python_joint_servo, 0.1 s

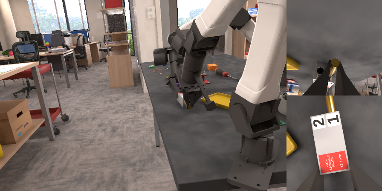R joints 33 45 72 64 63 80, 366 37 26, -27 37 -89, 74 67 6, 40. L joints 33 -13 143 17 81 -13, 293 132 25, 38 -42 -82, 74 67 0, 12. Camera -2 752 291, 59 -75 -31, -80 -59 -9
right.servo_j([0.577, 0.793, 1.253, 1.122, 1.100, 1.389])
right.gripper.move(0.040)
left.servo_j([0.570, -0.226, 2.489, 0.292, 1.421, -0.224])
left.gripper.move(0.012)

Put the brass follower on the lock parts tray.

right.gripper.move(0.035)
left.servo_j([0.551, -0.300, 2.538, 0.321, 1.413, -0.241])
left.gripper.move(0.007)
